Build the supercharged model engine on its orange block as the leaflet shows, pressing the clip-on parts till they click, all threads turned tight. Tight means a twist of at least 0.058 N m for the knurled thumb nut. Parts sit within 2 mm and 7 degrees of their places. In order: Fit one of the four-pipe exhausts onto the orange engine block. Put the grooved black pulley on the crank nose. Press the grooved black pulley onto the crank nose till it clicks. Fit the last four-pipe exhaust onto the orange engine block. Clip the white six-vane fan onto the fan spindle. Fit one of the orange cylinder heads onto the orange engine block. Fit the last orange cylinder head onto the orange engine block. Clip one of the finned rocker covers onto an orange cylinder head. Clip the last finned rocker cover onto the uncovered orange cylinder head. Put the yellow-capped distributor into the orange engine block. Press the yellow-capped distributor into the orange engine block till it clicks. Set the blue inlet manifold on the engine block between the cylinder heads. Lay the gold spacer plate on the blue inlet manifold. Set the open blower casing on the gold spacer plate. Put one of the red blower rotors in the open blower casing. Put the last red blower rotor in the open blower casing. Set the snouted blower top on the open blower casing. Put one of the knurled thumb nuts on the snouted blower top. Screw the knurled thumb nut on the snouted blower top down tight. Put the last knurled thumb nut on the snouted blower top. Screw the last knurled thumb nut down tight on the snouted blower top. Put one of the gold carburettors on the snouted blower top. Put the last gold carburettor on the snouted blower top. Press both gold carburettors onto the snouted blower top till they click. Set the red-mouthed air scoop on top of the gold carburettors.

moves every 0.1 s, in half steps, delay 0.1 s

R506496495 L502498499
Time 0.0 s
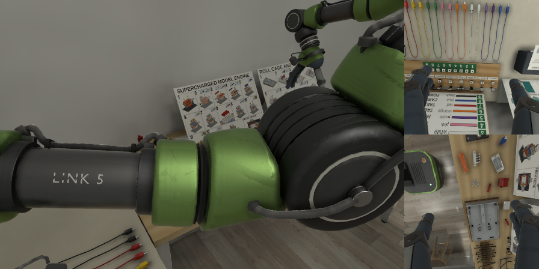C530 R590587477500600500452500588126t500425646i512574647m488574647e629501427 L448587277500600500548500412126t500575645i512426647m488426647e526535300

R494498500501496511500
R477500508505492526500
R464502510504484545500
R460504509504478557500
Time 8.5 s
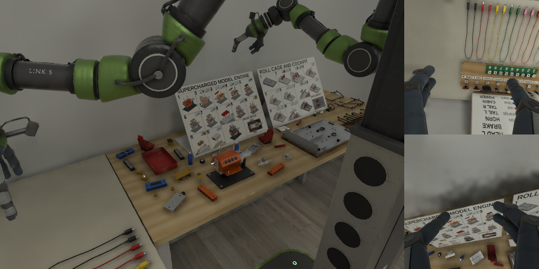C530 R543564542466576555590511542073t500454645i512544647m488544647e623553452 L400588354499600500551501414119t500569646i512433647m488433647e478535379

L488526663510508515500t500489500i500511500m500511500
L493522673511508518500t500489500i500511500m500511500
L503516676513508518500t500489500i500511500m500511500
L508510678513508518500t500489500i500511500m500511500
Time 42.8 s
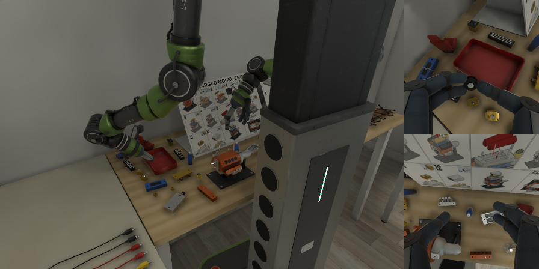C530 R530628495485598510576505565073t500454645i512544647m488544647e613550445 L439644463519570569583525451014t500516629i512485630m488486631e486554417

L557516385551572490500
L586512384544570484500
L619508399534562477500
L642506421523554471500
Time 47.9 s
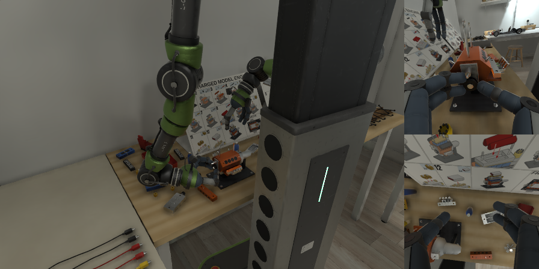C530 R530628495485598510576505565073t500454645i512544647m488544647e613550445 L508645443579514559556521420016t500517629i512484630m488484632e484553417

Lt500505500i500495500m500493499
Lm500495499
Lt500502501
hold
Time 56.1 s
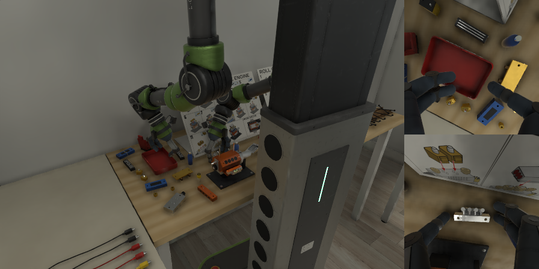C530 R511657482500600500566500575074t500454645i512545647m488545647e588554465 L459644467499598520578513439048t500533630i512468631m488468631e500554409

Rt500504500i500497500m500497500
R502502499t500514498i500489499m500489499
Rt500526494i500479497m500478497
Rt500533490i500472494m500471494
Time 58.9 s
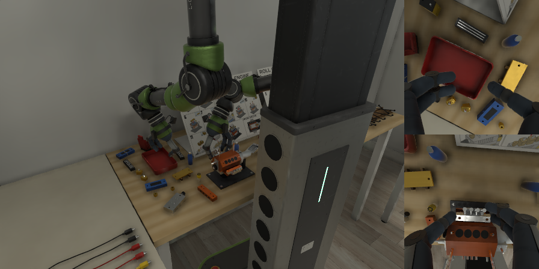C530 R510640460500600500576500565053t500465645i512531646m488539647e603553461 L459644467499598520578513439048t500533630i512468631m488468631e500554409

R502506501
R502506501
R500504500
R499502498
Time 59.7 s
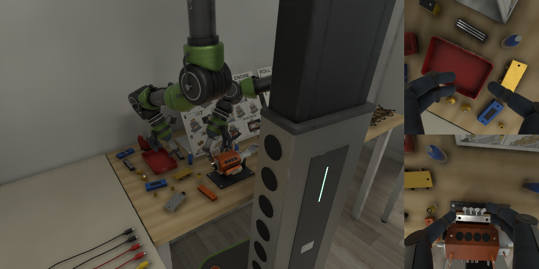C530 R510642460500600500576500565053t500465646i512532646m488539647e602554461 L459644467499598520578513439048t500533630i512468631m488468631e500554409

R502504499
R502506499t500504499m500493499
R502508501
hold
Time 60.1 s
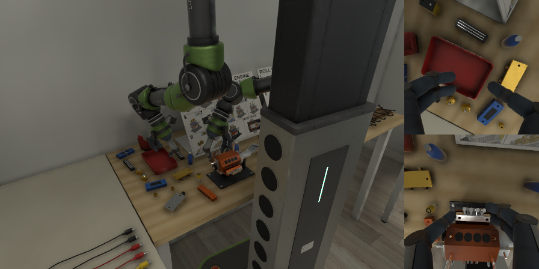C530 R510642460500600500576500565054t500465645i512532646m488539647e602554461 L459644467499598520578513439048t500533630i512468631m488468631e500554409

Rm500492500
Rt500505499i500499499m500492499
hold
Rt500506499i500499500m500491499
hold
R501500498t500503500m500496500
Rt500499500m500500501
Rt500498500i500502500m500501500
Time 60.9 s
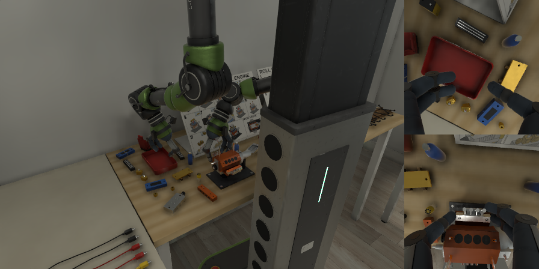C530 R510643460500600500576500565054t500464645i512530646m488540647e602554461 L459644467499598520578513439048t500533630i512468631m488468631e500554409

Rt500497500i500503500m500502500
Rt500496500i500505500m500504500
Rt500493500i500511500m500507500
Rm500504499
Rm500500499
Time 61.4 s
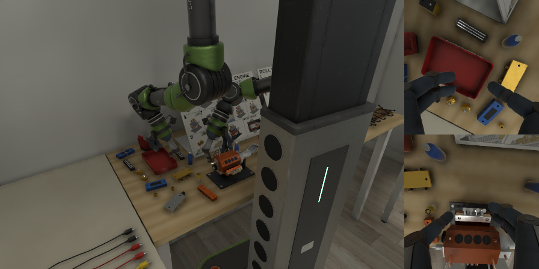C530 R510643460500600500576500565066t500458645i512538646m488545647e602554461 L459644467499598520578513439048t500533630i512468631m488468631e500554409

hold
Ri500502500
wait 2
R502490499
R502474499
R504452509500504500500 L504492514501498502500
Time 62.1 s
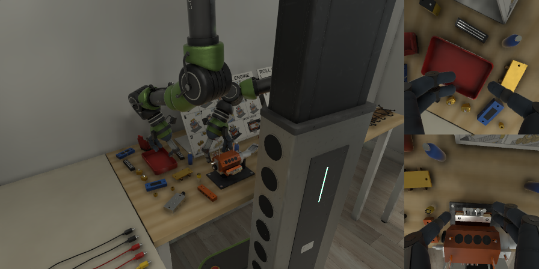C530 R510643460500600500576500565071t500456645i512543646m488544646e602554461 L459644467499598520578513439048t500533630i512468631m488468631e500554409

R502430528500510500500 L511484541502496509500
R507422562498520499500 L522460569506494516500
R516424603499532498500 L532428589508490521500
R530432632499542496500 L548400593512486522500
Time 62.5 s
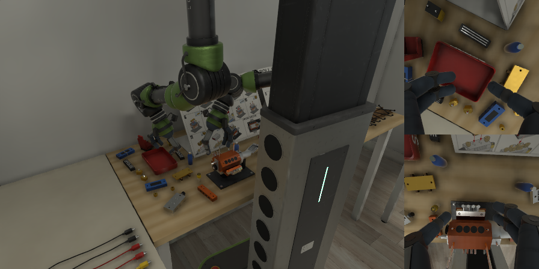C530 R510634464500600500579500562071t500456645i512543646m488544646e605553460 L460642471496598520579516440048t500533630i512468631m488468631e499554408

R543438646499548496500 L561382591513484518500
R556440650501550496500 L578376581516484515500
R570440646501552496500 L594376571516484509500
R584442641502552494500 L613386562515486505500
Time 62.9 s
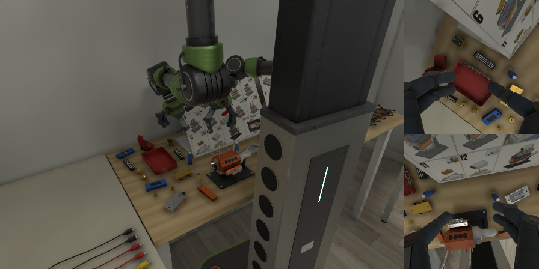C530 R515624485501600498591500542071t500456645i512543646m488544646e607553456 L467626486483595525580528448048t500533630i512468631m488468631e499553404

R594444634502554494500 L628400554513488498500
R604448628500554494500 L643422546510490493500
R616454622500556494500 L655442539506494487500
R625462614500556494500 L664466531503496484500
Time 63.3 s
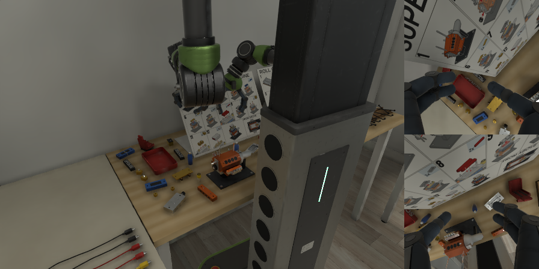C530 R528615506502600497599498515071t500456645i512543646m488544646e606552450 L485609495479593530583533456048t500533630i512468631m488468631e497553401

R636472606501558496500 L668486524497498480500
R642486600501558496500 L670508517494498479500
R645502595502556499500 L671524508490500478500
R647522589504554499500 L669538500489500480500
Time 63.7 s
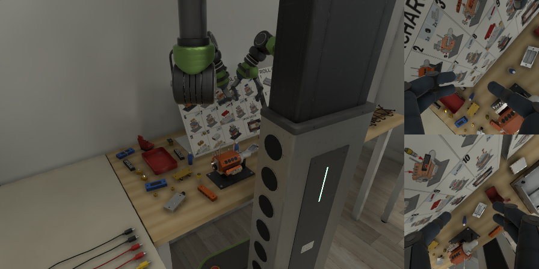C530 R548610523503600495599497485071t500456645i512543646m488544646e602552446 L511606500486594530587526458048t500533630i512468631m488468631e493553405

R647540583506552500500 L665550492487500482500
R644556571506550500500 L661560483484500483500
R639568559508548500500 L657568475482500484500
R628564546508542500500 L653576468481498486500
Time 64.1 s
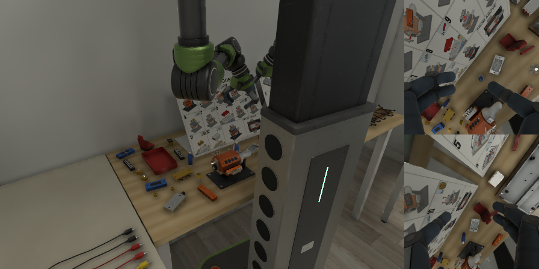C530 R570615536501600496591498458071t500456645i512543646m488544646e596552446 L536612499494597523589515457048t500533630i512468631m488468631e494554413

R616552530506538500500 L649582462481498486500
R591534518504528499500 L641590454481496488500
R558518507502518499500 L634596448481494492500
L624602440481492494500
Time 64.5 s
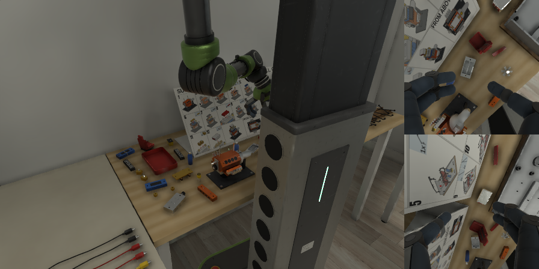C530 R588624543499600499580500440071t500456645i512543646m488544646e592553448 L560624494500599513590506457048t500533630i512468631m488468631e499554422

R509502498 L611606435482490497500
L591606437485490500500
L569600443489490501500
L544580457493494502500
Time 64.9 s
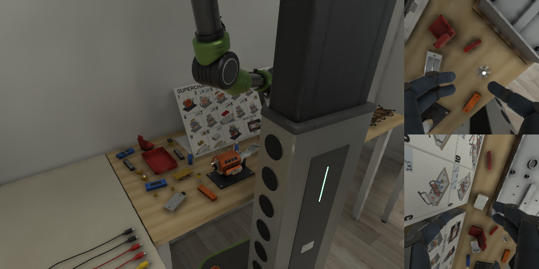C530 R592625543499600499578500437071t500456645i512543646m488544646e592553449 L578640485501600503592500461048t500533630i512468631m488468631e508552430

L522550473
L508524486
hold
R499498498
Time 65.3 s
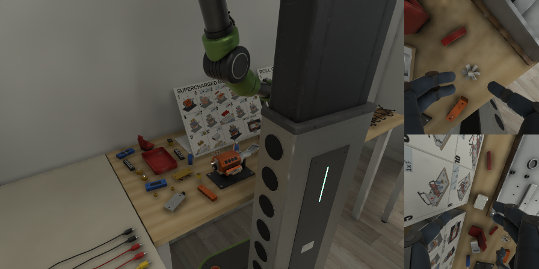C530 R592625543500600500578500437071t500456645i512543646m488544646e592553448 L584650480500600500593500463048t500533630i512468631m488468631e515550434

hold
hold
hold
hold
R497498497
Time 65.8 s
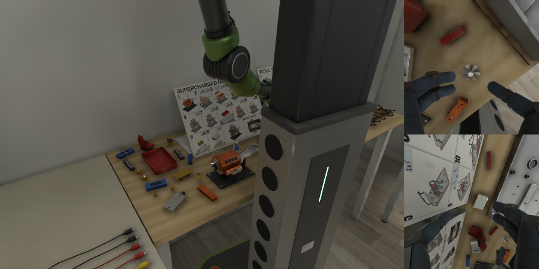C530 R592625543500600500578500437071t500456645i512543646m488544646e592553449 L584651479500600500593500463048t500533630i512468631m488468631e515550434

hold
hold
R499498498
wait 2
L497522497
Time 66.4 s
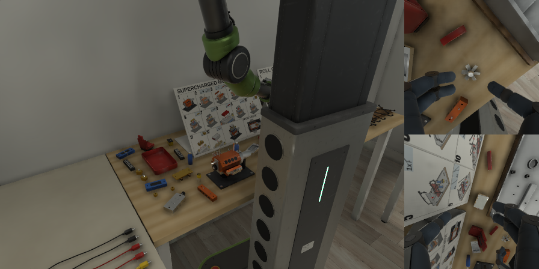C530 R592625543500600500578500437071t500456645i512543646m488544646e592553448 L584650479500600500593500463048t500533630i512468631m488468631e515550434

L495544494
L495558494
L497556495
L499544498
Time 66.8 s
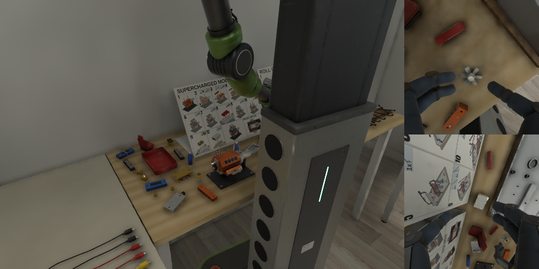C530 R592625543500600500578500437071t500456645i512543646m488544646e592553448 L583657479500600500593500463048t500533630i512468631m488468631e518548437

L499532498
hold
L497510497
hold
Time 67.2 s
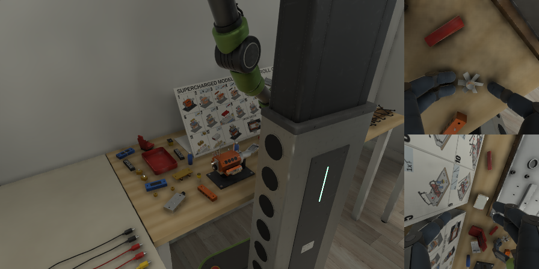C530 R592625543500600500578500437071t500456645i512543646m488544646e592553448 L584661479500600500593500463047t500532629i512468631m488468631e523545443

hold
Lt500501501m500499500
hold
Rt500505500i500495500m500496500 Lt500496501i500504500m500504500
Rt500512500i500488500m500488500 Li500505500m500505500
Rt500512500i500488500m500488500 Lt500496501
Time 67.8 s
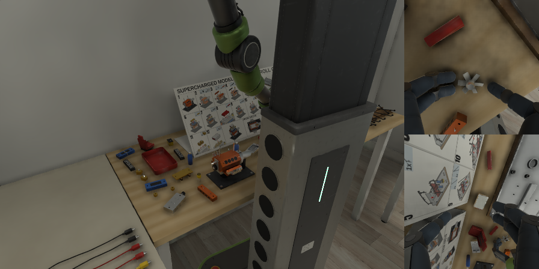C530 R592625543500600500578500437069t500457645i512542646m488543646e592553448 L584661479501600500593499463047t500532629i512469630m488469630e523545443

Rt500512500i500488500m500488500 Lt500496500i500505500m500505500
Rt500501500i500499500m500499500 Lt500496500i500505500m500505500
Rt500504500i500497500m500497500 Li500505500m500505500
Rt500503500i500497500m500497500 Lt500496501i500505500m500505500
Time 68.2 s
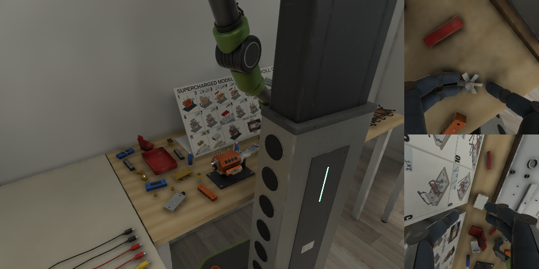C530 R592625543500600500578500437043t500470645i512530646m488531646e592553448 L584661479501600500593499463037t500529628i512475630m488475630e524545443

Rt500504500i500496500m500495500 Li500505500m500505500
Ri500496500m500495500 Lt500496501i500505500m500505500
Rt500502500i500499500m500499500 Lt500496501i500505500m500505500
Rt500506499i500496500m500497500 Lt500496501i500505500m500505500
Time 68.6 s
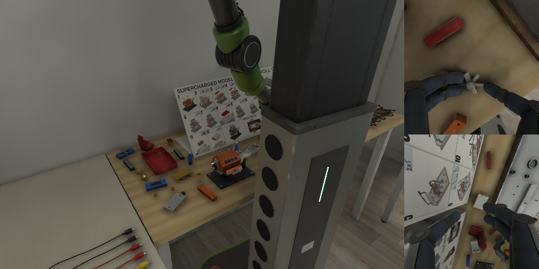C530 R592625543500600500578500437037t500473645i512527646m488527646e592553449 L584661479501600500593499463028t500526629i512481630m488481630e524545443

Rt500501500i500499500m500499500 Lt500501501i500499500m500499500
Rt500504499i500497499m500496499 Lt500499499i500501499m500500499
Rt500497500i500501500m500499500 Lt500498499m500501499
R495498494t500498501 Li500502499
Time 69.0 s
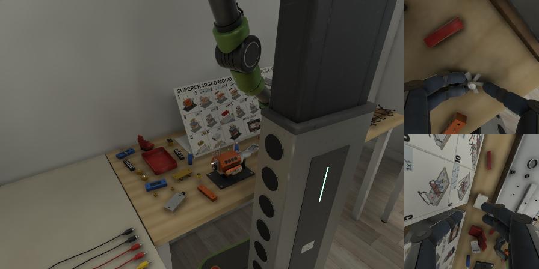C530 R592625543500600500578500437031t500476645i512524646m488525646e592553448 L584661479501600500593499463026t500526628i512482630m488483630e524545443

R477500481496492499500t500497501i500501501m500501501
R454500459490482497500 L495500494
R425500434483468495500 L495486494
R406496414479454492500 L495466494
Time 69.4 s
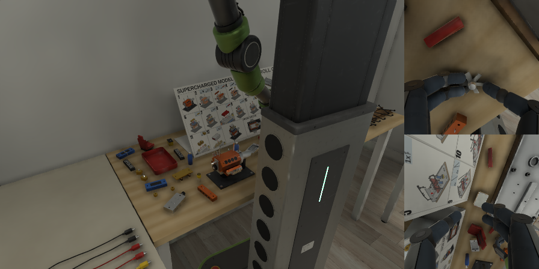C530 R589625541500600498580499439034t500474646i512525647m488525647e592553447 L584662479501600500593499463025t500525628i512483630m488483630e524545443

R393486404481442488500 L493438494t500498500m500501500
R385478402487436486500 L486416492499502498500t500498500i500502500m500502500
R382466411500434487500 L467404484t500499502i500502501m500502501
R385458429510438493500 L447396476497506495500t500497502i500504501m500504501
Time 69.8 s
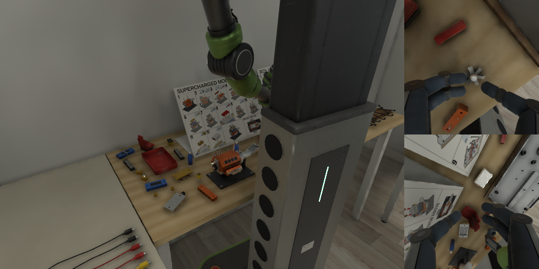C530 R574624528508599489592489463034t500474646i512525647m488525647e596552443 L583655479500600500593499463021t500522628i512484629m488485630e516549436

R409464457520466504500 L419392470500512494500t500497501i500504501m500504501
R439474482523498515500 L394390469503520488500t500495500i500505500m500505500
R473494492515522519500 L390404478509528484500t500495500i500505500m500505500
R493500496508522515500 L419434485t500495500i500505500m500505500
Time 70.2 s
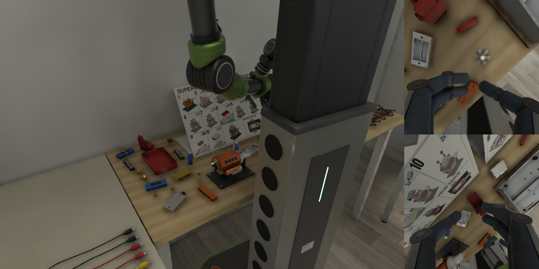C530 R559618520511599499598489484034t500474646i512525647m488525647e604551439 L573639475504600499591496458013t500519629i512489631m488489631e501553422

L454466493506514493500t500495500i500505500m500505500
Lt500495500i500504500m500504500
Lt500495500
Lt500495500
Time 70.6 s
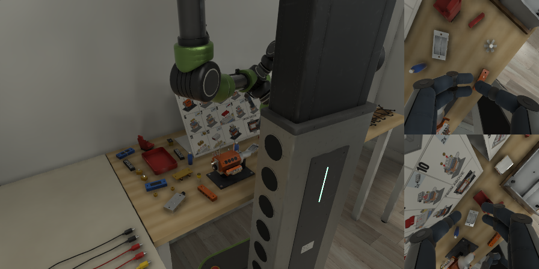C530 R558618520505600502597496475034t500474646i512525647m488525647e605549435 L563631474510599502586493450001t500513629i512494631m488495631e494554414

Lt500495500
Lt500499500
L504504499
L525526507499498502500t500508501i500493501m500493501
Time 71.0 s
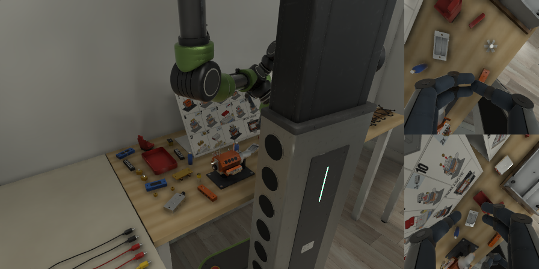C530 R559618520505600502597496475034t500474646i512525647m488525647e605549435 L563630474510600502586493449000t500508629i512496631m488496631e494554414

L551550517496494505500t500518501i500481501m500481501
L582574526495490509500t500521500i500474500m500474500
L600586527496488513500t500517499m500479499
L602586522496488513500t500510499i500488499
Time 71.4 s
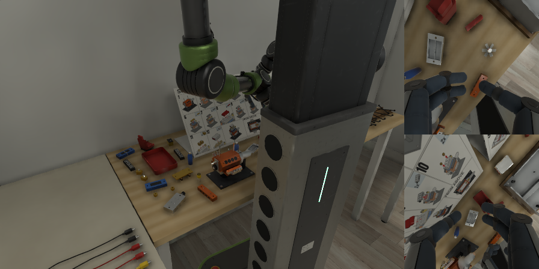C530 R558618520505600502597496475034t500474646i512525647m488525647e605549435 L569637476507600501587494451026t500523630i512480632m488480632e499554420

L588576513499490512500
L557552504
L529528500
hold
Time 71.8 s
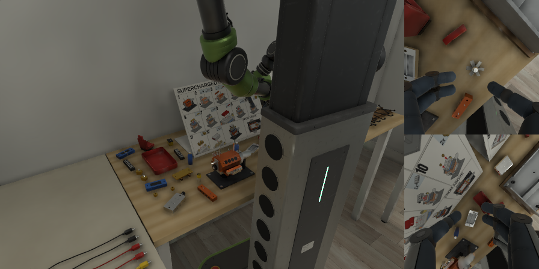C530 R559619520505600502597496475034t500474646i512525647m488525647e605549435 L583649479500600500590500456048t500533630i512468631m488468631e514550434

hold
hold
hold
hold
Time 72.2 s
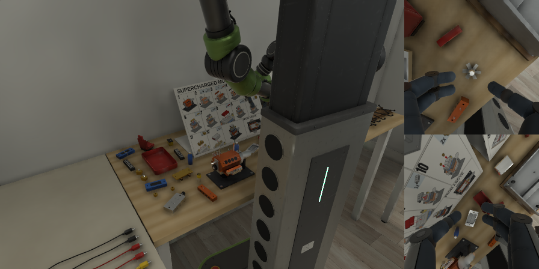C530 R558618520505600502597496475034t500474646i512525647m488525647e605549435 L584650479500600500590500457048t500533630i512468631m488468631e516549435

hold
hold
hold
L497522497
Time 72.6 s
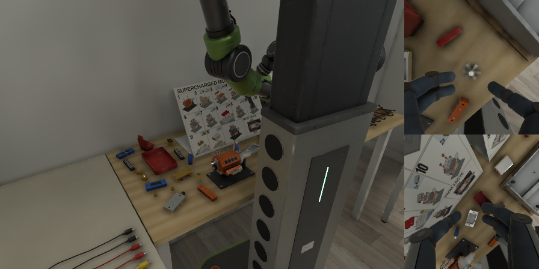C530 R559618520505600502597496475034t500474646i512525647m488525647e605549435 L584650479500600500590500457048t500533630i512468631m488468631e516549435

L497544497
L499556498
L501554498
L501544498
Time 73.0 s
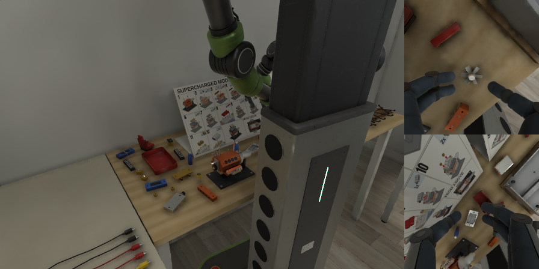C530 R558618520505600502597496475034t500474646i512525647m488525647e605549435 L584657479500600500590500457048t500533630i512468631m488468631e519547438

L499532498
L499520498
hold
hold
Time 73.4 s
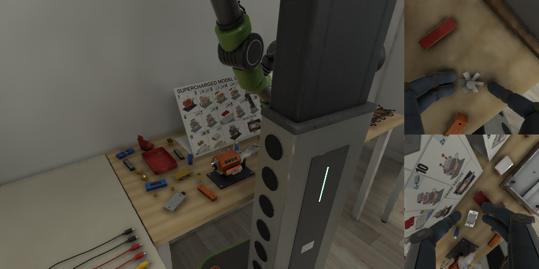C530 R559618520505600502597496475034t500474646i512525647m488525647e605549435 L585661479500600500590500457047t500533629i512468631m488468631e525543445

Lt500501501
hold
Lt500501502
Lt500497501i500504500m500504500
Lt500496501i500505500m500505500
hold
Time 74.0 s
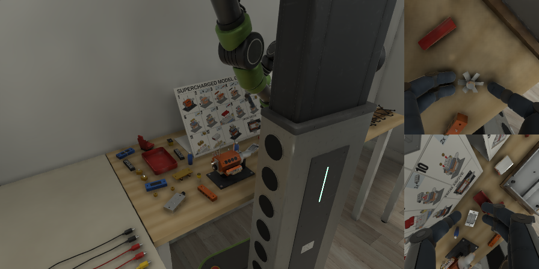C530 R558618520505600502597496475034t500474646i512525647m488525647e605549435 L585661479501600500590499457046t500532629i512469630m488469630e526543445

L494504498t500496500i500505500m500505500
Lt500496500i500505500m500505500
Li500505500m500505500
Lt500496501i500505500m500505500
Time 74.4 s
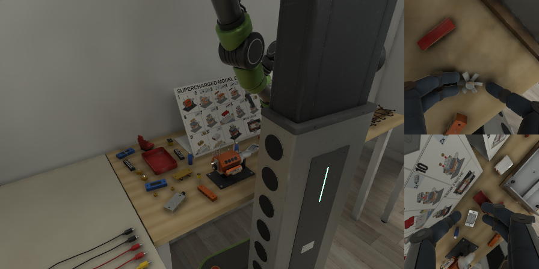C530 R559618520505600502597496475034t500474646i512525647m488525647e605549435 L585661479501600500590499457037t500529628i512475630m488475630e526543445

Lt500496501i500505500m500505500
Li500505500m500505500
Lt500496501i500505500m500505500
Lt500496501i500505500m500505500
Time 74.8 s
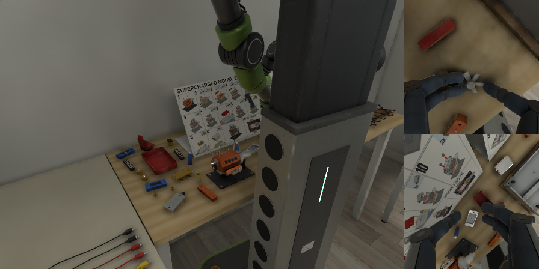C530 R559618520505600502597496475034t500474646i512525647m488525647e605549435 L585661479501600500590499457028t500526629i512481630m488481630e526543445

Lt500501501i500502500m500505500
Lt500500501m500499500
Lt500498499i500501499m500500499
hold
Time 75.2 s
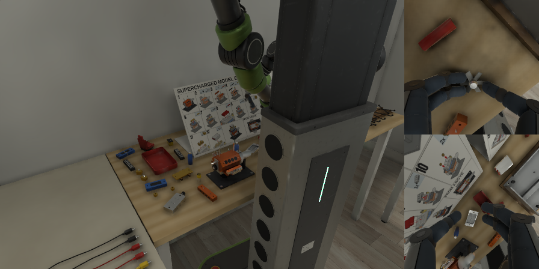C530 R559618520505600502597496475034t500474646i512525647m488525647e605549435 L585661479501600500590499457023t500524629i512484630m488485630e526543445

Lt500497499i500502499m500502499
hold
hold
L495498496
L495492496
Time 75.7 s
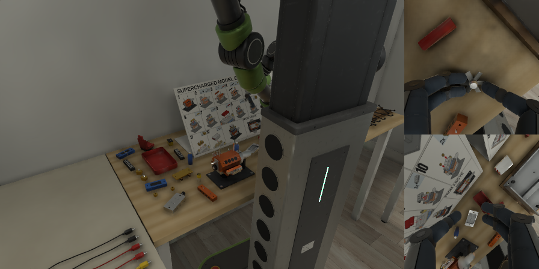C530 R559618520505600502597496475034t500474646i512525647m488525647e605549435 L585662479501600500590499457022t500524628i512484630m488484629e526543445

L497486497t500497500m500501500
L499480498
L501476498t500497499m500502500
L499474498i500502500
